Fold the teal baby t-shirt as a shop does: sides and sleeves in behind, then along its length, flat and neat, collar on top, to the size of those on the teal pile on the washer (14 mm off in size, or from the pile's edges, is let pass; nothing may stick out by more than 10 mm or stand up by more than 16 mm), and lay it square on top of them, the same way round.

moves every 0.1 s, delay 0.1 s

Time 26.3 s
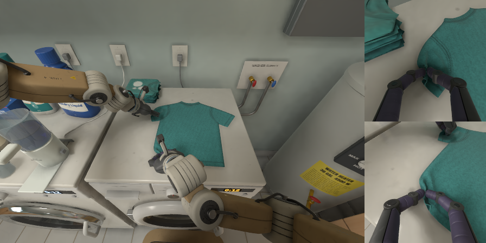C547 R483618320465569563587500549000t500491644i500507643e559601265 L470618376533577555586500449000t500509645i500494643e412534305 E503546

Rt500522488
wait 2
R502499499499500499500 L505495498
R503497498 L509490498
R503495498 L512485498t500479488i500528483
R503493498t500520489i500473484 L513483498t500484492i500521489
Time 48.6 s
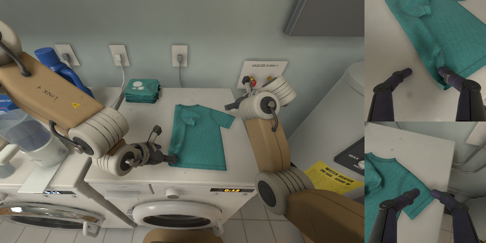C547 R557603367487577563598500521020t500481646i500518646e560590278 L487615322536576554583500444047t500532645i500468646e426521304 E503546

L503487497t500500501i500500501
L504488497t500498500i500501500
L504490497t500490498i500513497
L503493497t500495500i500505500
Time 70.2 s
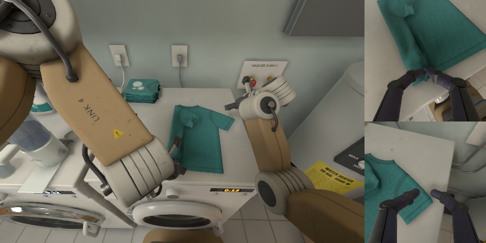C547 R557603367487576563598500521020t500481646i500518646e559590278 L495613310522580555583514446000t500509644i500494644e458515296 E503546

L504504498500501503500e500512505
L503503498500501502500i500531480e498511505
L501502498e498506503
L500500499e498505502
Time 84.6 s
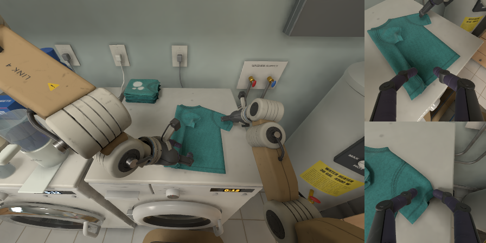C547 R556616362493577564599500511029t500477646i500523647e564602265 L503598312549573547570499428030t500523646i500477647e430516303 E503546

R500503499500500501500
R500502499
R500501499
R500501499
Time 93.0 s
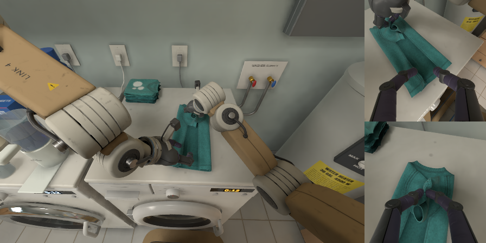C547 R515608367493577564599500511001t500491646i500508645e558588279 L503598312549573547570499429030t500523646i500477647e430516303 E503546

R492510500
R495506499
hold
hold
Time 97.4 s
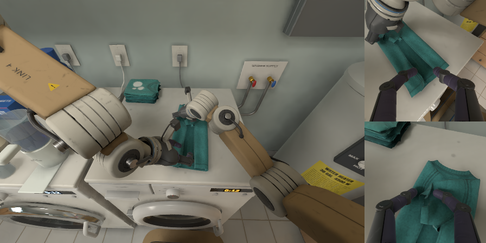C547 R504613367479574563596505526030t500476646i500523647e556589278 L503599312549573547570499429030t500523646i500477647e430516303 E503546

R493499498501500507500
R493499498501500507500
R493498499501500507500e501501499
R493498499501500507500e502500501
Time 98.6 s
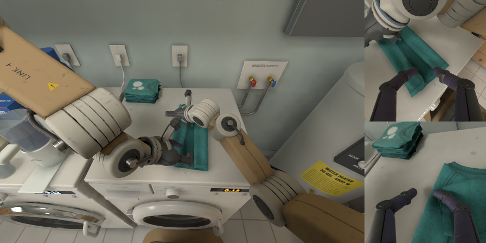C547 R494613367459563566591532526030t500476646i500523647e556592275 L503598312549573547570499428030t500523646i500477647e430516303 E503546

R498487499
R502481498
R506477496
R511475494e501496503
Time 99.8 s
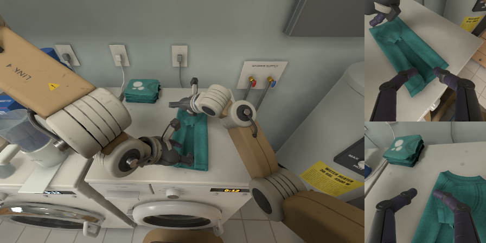C547 R504598364463563568593530523030t500476646i500523647e557593275 L503599312550574546568500427033t500526646i500476647e428518303 E503546

R540485493501510495500 L504498507499508502500t500517500
R540487493501510495500 L504499507499508502500
R540489493501510495500 L505498507498508502500
R540492493501510495500 L505498507498508501500
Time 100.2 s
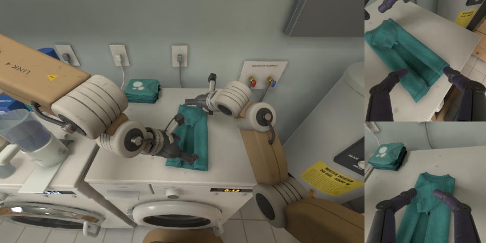C547 R520593361476564573597524510030t500476646i500523647e559595273 L505599315552576539559501419072t500545646i500456647e421521304 E503546

R539494493501510495500 L505498507499508501500
R538496493501508496500 L505498507499508502500
R538498492501506497500e505506494 L506498507499508502500
R537499492500505497500 L505499508499508502500
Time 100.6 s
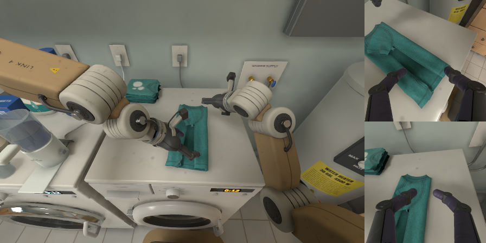C547 R536591359489564576598518499030t500476646i500523647e563598270 L507598319554578531549500413073t500545646i500455647e419523304 E503546

R537499492500505498500 L505499508499508502500
R535498493500505498500 L505499508499508502500
R536498492501505497500 L506500508499509501500
R536498492501505497500 L506501508500509501500
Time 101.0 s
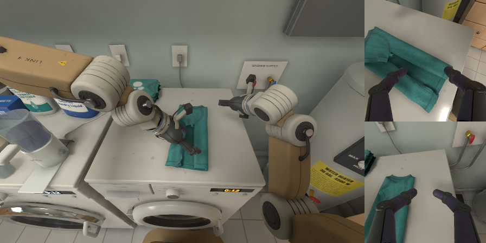C547 R550591356495564577598516493030t500476646i500523647e562600268 L509599322555580525540501408074t500545646i500455647e419523304 E503546

R536499492500505498500 L506502509500509502500
R534499492500505498500 L506503509500510502500
R534498492501505497500 L506504509500510501500
R533499492501505497500e504502498 L506506509500509501500
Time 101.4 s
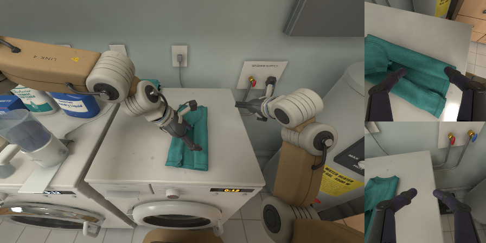C547 R564591353502564577598513487030t500476646i500523647e562602265 L512600326556582516527501404074t500545646i500455647e421525305 E503546

R530498493501504498500e501501499 L506506509500509502500
R519498495 L506507509500509502500e516502502
R508498497500501499500 L507508509499509501500e521494500
L507508509500509501500e525488498
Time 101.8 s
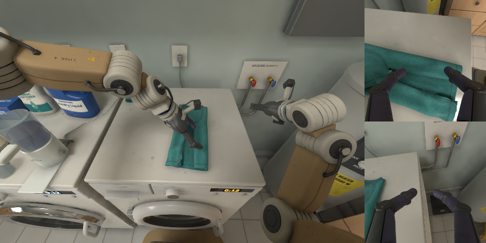C547 R577591350507563578598511482030t500476646i500523647e562603263 L515604330555583507512501401074t500545646i500455647e428525306 E503546

L507509510500510502500e529489497
L507509510500509502500e529497498
L507510511500509501500e528502498
L507511511500509501500e527507498
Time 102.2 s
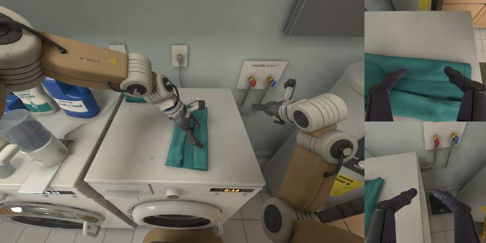C547 R577591350508563577598510482030t500476646i500523647e562603264 L518608334553585499499500400074t500545646i500455647e439522304 E503546

L506510510500509501500e526512499
L504506505500506501500
hold
hold
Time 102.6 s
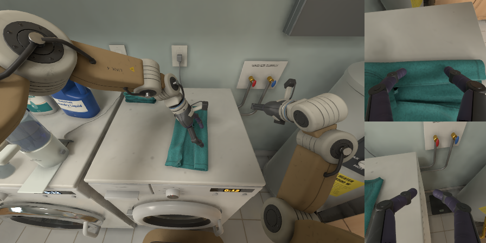C547 R577591350508563577598510482030t500476646i500523647e562603264 L520612338552585493488499401074t500545646i500455647e446525303 E503546

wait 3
R499498499
hold
hold
R499498499
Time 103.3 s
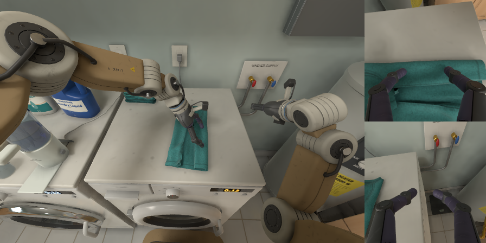C547 R576591350508563577598510482030t500476646i500523647e562603264 L520612338552585494488500401074t500545646i500455647e446525304 E503546

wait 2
L499500499
L499502499
L499504499
L499505499501500500500
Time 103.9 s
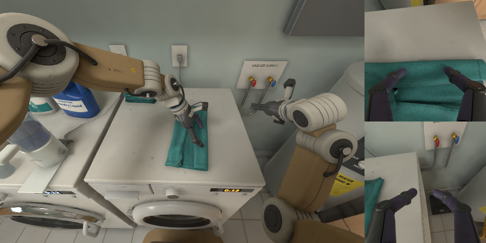C547 R576591350508563577598510482030t500476646i500523647e562603264 L520613338552585494488500401074t500545646i500455647e446525304 E503546

L499505499
L499505499
L499504499
L499503499
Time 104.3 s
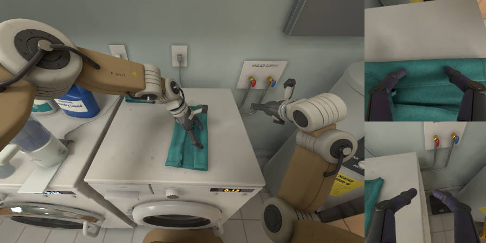C547 R576591350508563577598510482030t500476646i500523647e562603264 L520615338552585494488500401074t500545646i500455647e447527304 E503546

L499502499
L499502499
L499502499
L499502499
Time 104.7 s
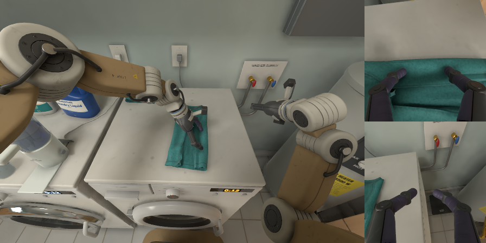C547 R576591350508563577598510482030t500476646i500523647e562603264 L520617338552585494488500401074t500545646i500455647e447528304 E503546

L499502499
L499499499
hold
hold
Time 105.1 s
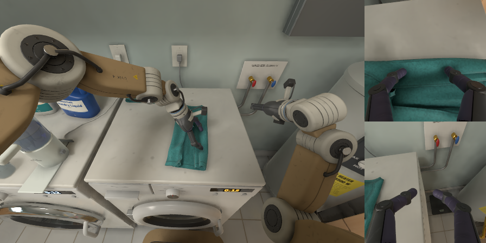C547 R576591350508563577598510482030t500476646i500523647e562603264 L520617338552585494488501401074t500546646i500455647e447528304 E503546

L499499498
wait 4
L499500499i500501499
hold
L499501498
L498501498500498500500
L496501497499495500500i500500501
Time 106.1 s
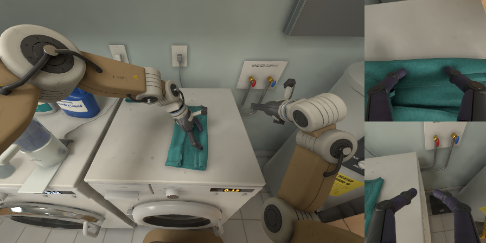C547 R576591350508563577598510482030t500476646i500523647e562603264 L520617338552585494488501401074t500545646i500455646e447528304 E503546

L495501497499492500500
L494501497500491501500
L493501497500490501500
L492501497500489501500
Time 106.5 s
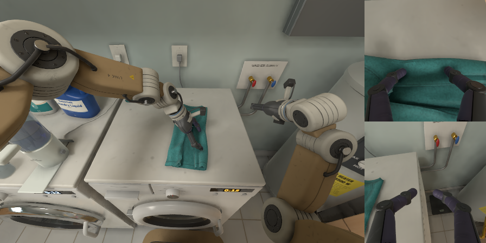C547 R576591350508563578598510482030t500476646i500523647e562603264 L518617338552585500499500400074t500545646i500455646e444526305 E503546

L492501497499488501500
L491501497499487501500t500501501
L491501497499486501500
L491501497500486501500
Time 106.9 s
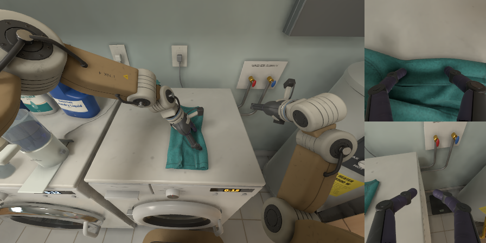C547 R576591351508563577598510482030t500476646i500523647e562603264 L516617338551586508516500401074t500546646i500455646e441524305 E503546

L491501497500485501500
L490501497499485502500
L490501497499485502500
L490501497499484501500t500499499
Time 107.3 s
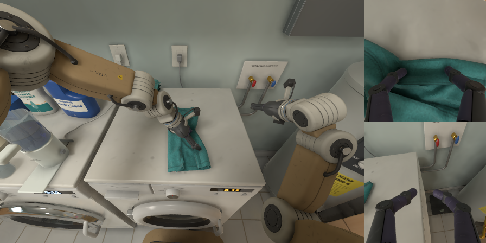C547 R576591351508563578598510482030t500476646i500523647e562603264 L512617337547586518536500407074t500546647i500455647e439521304 E503546

L490501496500484501500
L490501495500484501500
L491501495499484501500
L490501495499483501500
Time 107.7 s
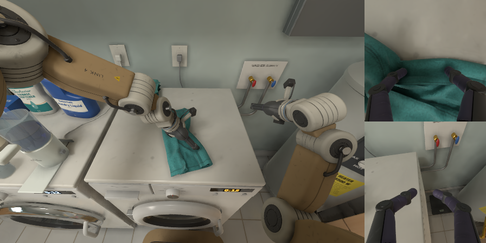C547 R576591351508563577598510482030t500476646i500523647e562603264 L509617336541587528556500417073t500546646i500456647e439520304 E503546

L490501495499483501500i500499501
L490501494499483501500
L490501495499483501500
L490501495499483500500
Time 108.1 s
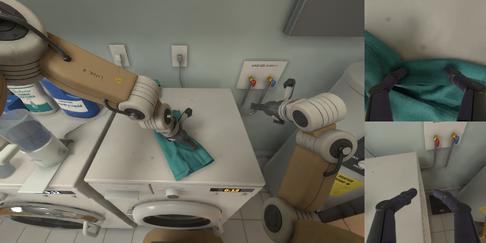C547 R576591351508563577598510482030t500476646i500523647e562603264 L505617335534587535572500431073t500546646i500455647e440519303 E503546

L491501495499484500500
L491501495499484500500
L491501494499484501500i500498500
L491501492498484501500
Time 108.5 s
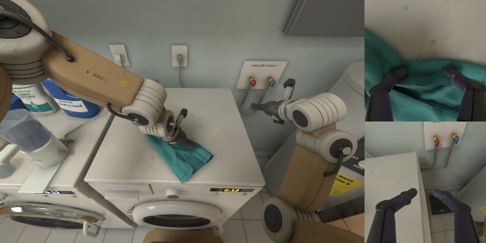C547 R576591351508563577598510482030t500476646i500523647e562603264 L501617334525588542586500449073t500546646i500456647e443518303 E503546

L491501491499485500500
L491501491499485500500
L492501491499486500500t500500501i500499500
L493501491499487500500
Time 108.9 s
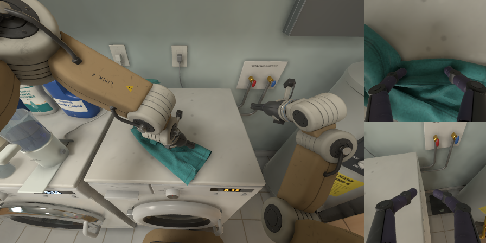C547 R576591351508563577598510482030t500476646i500523647e562603264 L498617332515588545595500468074t500545646i500455647e447518302 E503546

L492501491499488500500
L493501490499488500500
L493501490499489500500
L494501491499490500500
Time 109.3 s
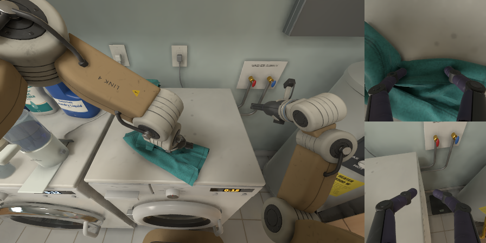C547 R576591351508563577598510482030t500476646i500523647e562603264 L495617328506589546599500487074t500546647i500455647e452518300 E503546

L495501491499492500500
L496501490499494500500t500499499
L496501488
L497500487499499500500
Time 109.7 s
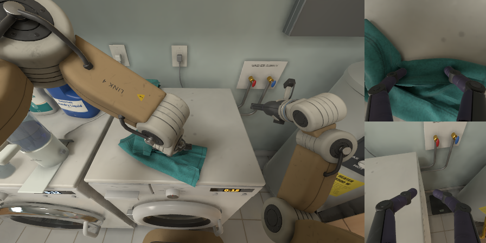C547 R576591351508563577598510482030t500476646i500523647e562603264 L493617326502589546600500497074t500546646i500455647e453518300 E503546

L498500487
L499500487499499500500
L499500487t500501500
L499500487499500499500
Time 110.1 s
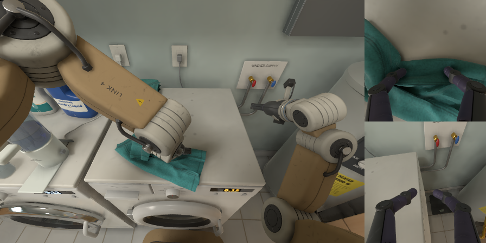C547 R576591351508563577598510482030t500476646i500523647e562603264 L492617320500589545600500499074t500545646i500454647e455518299 E503546

L499500489
L499500493499500500500
L499500496499500500500t500501501
hold
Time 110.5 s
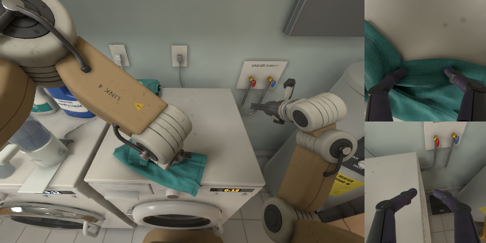C547 R576591351508563577598510482030t500476646i500523647e562603264 L492617317501590544600500498074t500545646i500454647e455517299 E503546

L500500498i500501500
hold
hold
Lt500501500
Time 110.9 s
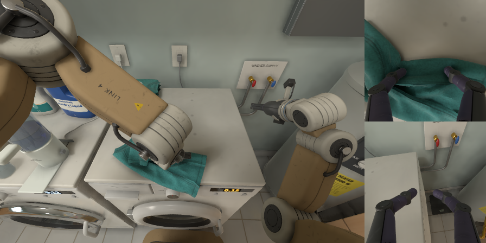C547 R576591351508563577598510482030t500476646i500523647e562603264 L492617317501590544600500498074t500545646i500455647e455517299 E503546

hold
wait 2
L499494499
L499488499
L500485499
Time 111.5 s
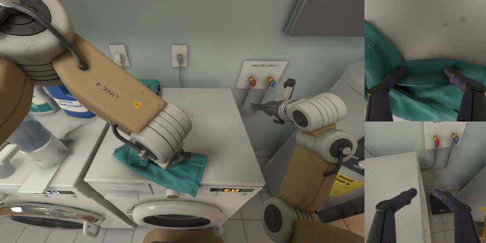C547 R576591351508563577598510482030t500476646i500523647e562603264 L492616317501590543600500498074t500546646i500455647e455517299 E503546

L500484498
L499485499t500499500
L499485499500501500500
L497487500500504500500
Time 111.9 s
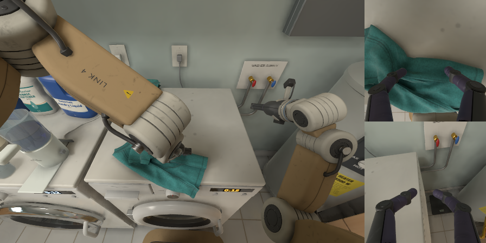C547 R576591351508563578598510482030t500476646i500523647e562603264 L492609317501590543600500498074t500546646i500455647e452511297 E503546

L494487501500508500500
L489488503500510500500
L484488505500511500500
L480489507500511500500
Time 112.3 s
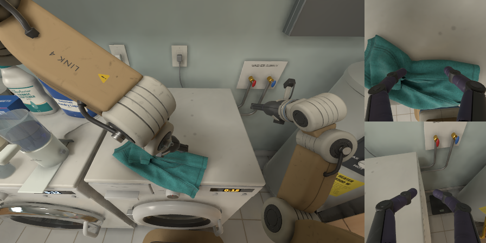C547 R576591351508563578598510482030t500476646i500523647e562603264 L488605318507590543599500485073t500545646i500455647e443508298 E503546

L476488509500511500500
L471488510500511500500
L468489511500511500500
L465490513500510500500e445502494
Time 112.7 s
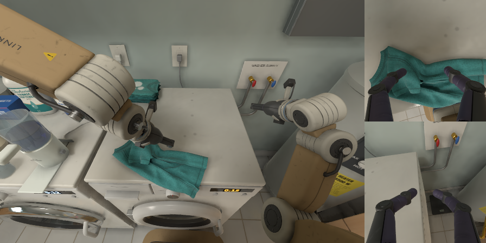C547 R576591351508563578598510482030t500476646i500523647e562603264 L477600323514590541595500469073t500545646i500455647e424506298 E503546

L463491514500510500500e444503489
L460491515500511500500e443505484
L461491515500510500500
L475494509500506500500
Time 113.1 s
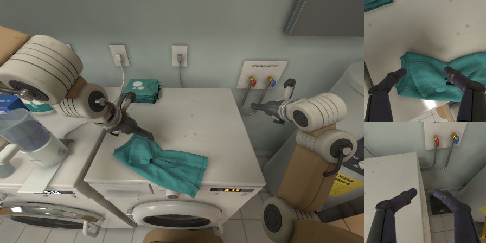C547 R576591351508563578598510482030t500476646i500523647e563603264 L462597330520590539589499455073t500545646i500455647e401508292 E503546

hold
hold
hold
L501498499500500500500
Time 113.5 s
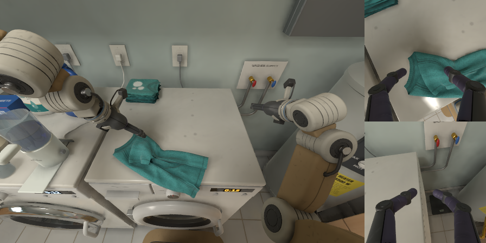C547 R576591351508563577598510482030t500476646i500523647e563603264 L459596331521590538588500453073t500545646i500455647e398508291 E503546

hold
R494500495500499500500 L500499499499497500500t500496500i500505500
R482502489498497499500 L499499500497491499500
R473504484497496499500e497505490 L499499500495487499500t500496500i500505500
